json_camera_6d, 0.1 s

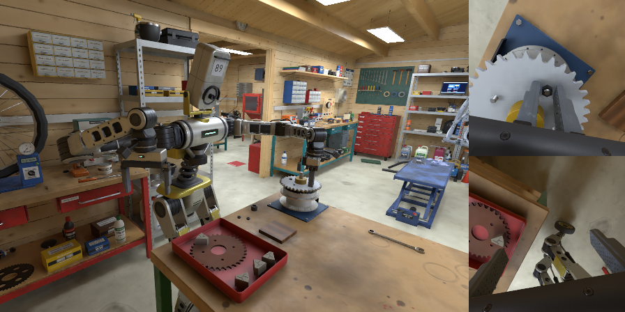R -257 98 724, -2 97 26, -100 -4 6, 110. L 327 116 1041, -3 97 26, -40 23 -89, 19. Base. Camera 500, 3 -97 -26
{"right": {"position": [-0.257, 0.098, 0.724], "rotation": [-0.065, 0.254, -0.965, -0.998, -0.041, 0.057], "gripper": 0.110}, "left": {"position": [0.327, 0.116, 1.041], "rotation": [0.917, 0.129, -0.378, -0.398, 0.225, -0.889], "gripper": 0.019}, "base": [0.000, 0.000, 0.000]}

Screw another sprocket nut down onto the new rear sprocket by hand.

{"right": {"position": [-0.257, 0.098, 0.724], "rotation": [-0.065, 0.254, -0.965, -0.998, -0.041, 0.057], "gripper": 0.110}, "left": {"position": [0.323, 0.093, 1.033], "rotation": [0.964, 0.095, -0.247, -0.263, 0.241, -0.934], "gripper": 0.019}, "base": [0.000, 0.000, 0.000]}
